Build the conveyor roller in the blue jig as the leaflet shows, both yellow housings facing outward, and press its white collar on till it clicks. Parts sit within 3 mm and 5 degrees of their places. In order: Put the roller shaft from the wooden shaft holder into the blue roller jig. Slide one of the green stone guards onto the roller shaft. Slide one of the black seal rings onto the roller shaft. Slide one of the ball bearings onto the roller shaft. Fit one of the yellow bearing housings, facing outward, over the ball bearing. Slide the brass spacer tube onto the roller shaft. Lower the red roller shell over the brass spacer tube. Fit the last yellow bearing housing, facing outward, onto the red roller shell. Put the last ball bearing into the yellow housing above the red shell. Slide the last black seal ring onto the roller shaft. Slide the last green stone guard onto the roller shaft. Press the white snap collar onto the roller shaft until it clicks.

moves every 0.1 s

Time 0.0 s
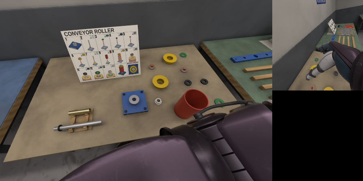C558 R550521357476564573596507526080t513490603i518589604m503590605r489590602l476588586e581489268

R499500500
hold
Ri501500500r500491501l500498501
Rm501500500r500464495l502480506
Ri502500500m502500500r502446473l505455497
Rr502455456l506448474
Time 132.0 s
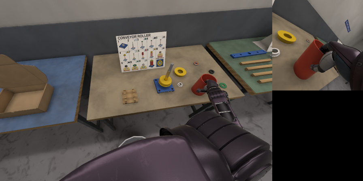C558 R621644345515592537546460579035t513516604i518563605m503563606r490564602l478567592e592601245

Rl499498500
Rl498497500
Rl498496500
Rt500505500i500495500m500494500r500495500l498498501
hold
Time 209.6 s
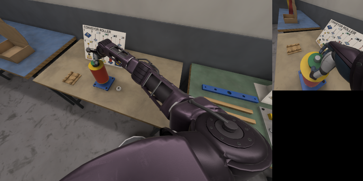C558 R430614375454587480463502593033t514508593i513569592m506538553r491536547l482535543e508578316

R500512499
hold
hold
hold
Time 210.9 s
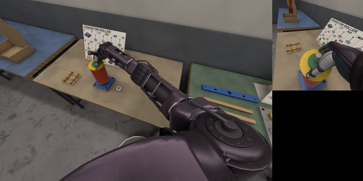C558 R430618376454587480463502593058t514492604i513588604m506537561r491534554l482533549e507579316

Rt498496499r500500502l500500501
Rt499499500i500503499
R502496500t499516502i499491501
R508486502t500513502i499488501
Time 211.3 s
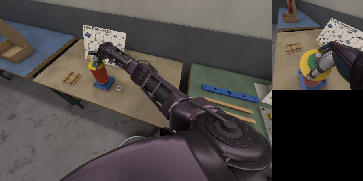C558 R430617376454587480463502593059t512491604i513587605m506537562r491534556l482533550e508579316

R518477505t500513501i499487501e521495511
R532473507501501499500t500507500i500493500
R542479504501502498500t501514500i501487500m500500499r500500499l500500499
R546496495501504496500t500502500i500499500m500499500r501500500l501500500
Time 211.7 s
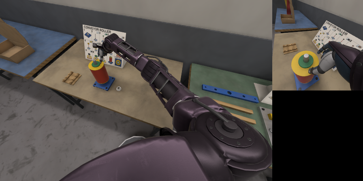C558 R442608378455588482465501594036t512506605i513572606m506537562r491534556l482533550e521579320

R541516486501506496500t501510500i501491500m500500499r500500499
R529535479501508496500t500498500i500503500m499500500r500500501
R519546476500508497500
R514549475500508497500m500500501
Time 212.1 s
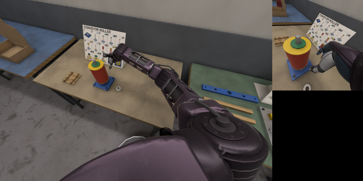C558 R456620371459590488475502597030t513510605i513569606m505537562r492534556l483533550e535590316

R514550475501509498500
R515549475501509498500e515526479
R515548475501508497500
R514547476501508497500
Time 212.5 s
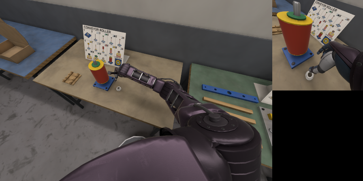C558 R461639363460592494486501599033t513508605i513571606m505537563r492534556l483533550e542601307

R512543478501508498500
R510533483501506498500
R506521488500504499500
R503510494
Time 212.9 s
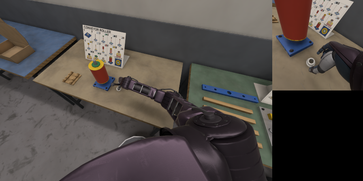C558 R466655355463593498496500600033t513508605i513571606m505537563r492534556l483533550e543609299

R500503498
hold
hold
hold
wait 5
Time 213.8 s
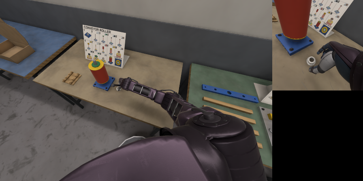C558 R467657354462593498497501600033t513508605i513571606m505537563r492534556l483533550e543609298

hold
R495508507501500499500
R492517513
R491522512
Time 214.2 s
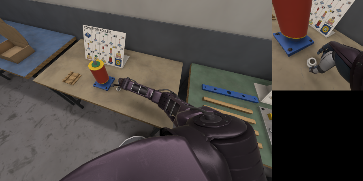C558 R465661358463593499497500600033t513508605i513571606m505537563r492534556l483533550e539609299

R494521508
R497519504
R499515500
R499509499
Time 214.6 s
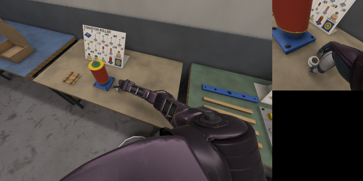C558 R464669360463593499497500600033t513508605i513571606m505537563r492534556l483533550e534610298

R499503499
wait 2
Rt500504500i500496500
hold
Rt500504500
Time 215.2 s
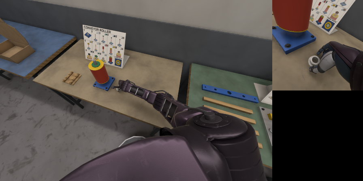C558 R464669360463593499497500600029t513510605i513568606m505537563r492534556l483533550e533610298

Rt500504500i500495500
Rt500504500i500495500
Ri500495500
Rt500504500i500494500
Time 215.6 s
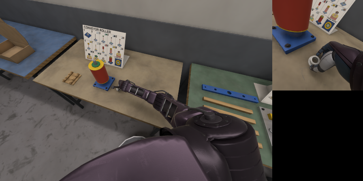C558 R464669360463593499497500600023t513514605i513564606m505537563r492534556l483533550e533610298

Rt500505500i500494500
Rt500505500i500494500
Rt500506500i500493500
Rt500513497i501486496m500500499r500500499l500500499
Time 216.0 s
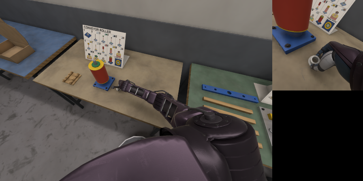C558 R464669360463593499497500600018t513517605i513559606m505537563r492534556l483533550e533610298

Rt502527491i504474489m500500497r500500497l500500498
Rt504537483i507465481
Ri506466483m500500497l501500498
Rt503537484i506465482m500500497r500500498l501500498
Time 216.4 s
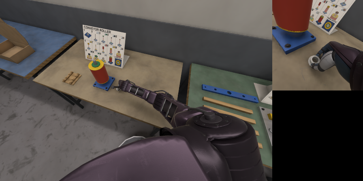C558 R464669360463593499497500600014t513520604i513557605m506537560r492534553l483533548e533610298

Rr500500498
Rm500500497r500500498l500500498
hold
Rm500500497r500500498l500500498
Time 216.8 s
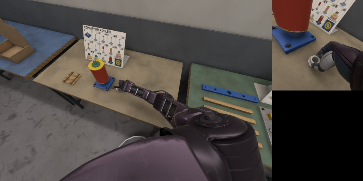C558 R464669360463593499497500600015t513520605i513557605m506537556r492534551l483533546e533610298

R499494499e505497504
R499483499
R497471501500499500500m500501498r500501498l500501499
R494460503500498500500
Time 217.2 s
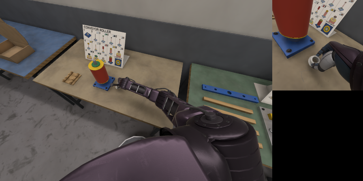C558 R463661360463593499497500600015t513520605i513557605m506538554r492534549l482533544e536608300

R490453504500497500500
R488450505500496500500
R486447507500495500500r500501499l500501499e498480519
R486446508500495500500e496477520
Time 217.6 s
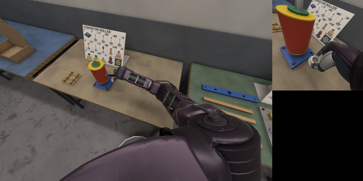C558 R458639363463593497491500600015t513520605i513557605m506538553r492535548l482534544e537602307

R487446507500496500500e494476520
R487448506500496500500
R486447507501495500500
R486447507501495500500
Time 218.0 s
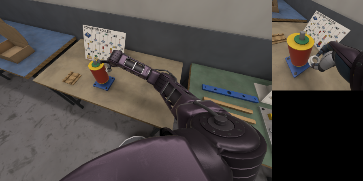C558 R453617366463593495484499599015t513520605i513557605m506538553r492535548l482535543e533592314

R483449509500493499500
R478452512500490499500
R472459514500486499500
R469470515501483500500e471462511
